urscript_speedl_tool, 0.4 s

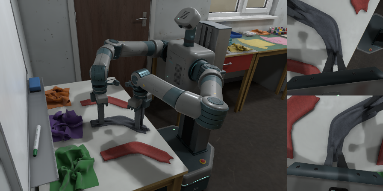R -180 670 911, 0 100 0, 36 0 -93, 13. L 10 671 886, 0 100 0, 59 0 81, 13. Base. Camera 1469, 2 49 87, 100 -5 0

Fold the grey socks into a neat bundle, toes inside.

speedl(in_tool([0.000, 0.000, 0.000, 0.00, 0.00, 0.00]), a=5) # right
rq_move(218) # right
speedl(in_tool([0.000, 0.000, 0.000, -0.01, 0.00, 0.00]), a=5) # left
rq_move(219) # left
set_base([0.000, 0.000, 0.000])
